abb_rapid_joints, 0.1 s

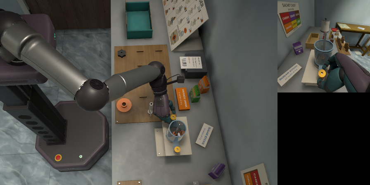R joints 41 97 58 79 47 -83 -7, 627 -181 149, 47 -15 -87, -29 -96 1, 20, tips 15 22 124, 15 72 125, 6 43 74, -10 40 66, -21 39 59. Torso joints 944. Base. Camera 437 -541 1163, 4 43 -90, 100 -6 1
MoveAbsJ [40.6,96.8,57.6,78.7,47.1,-82.8,-7.3], vmax, fine, tool0;
g_MoveTo 20.2;
Set_thumb [14.9,22.4,124.0];
Set_index [15.3,71.8,125.2];
Set_middle [6.1,43.3,74.2];
Set_ring [-10.2,40.1,66.2];
Set_little [-21.2,39.4,59.3];
Set_torso [943.8];
Set_base [0.0,0.0,0.0];

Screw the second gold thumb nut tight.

MoveAbsJ [40.5,96.8,57.6,78.4,47.2,-82.8,-7.3], vmax, fine, tool0;
g_MoveTo 16.9;
Set_thumb [14.9,26.4,124.0];
Set_index [15.3,67.8,125.2];
Set_middle [5.7,43.9,74.1];
Set_ring [-9.9,40.2,65.4];
Set_little [-21.3,39.3,58.8];
Set_base [0.0,0.1,0.0];
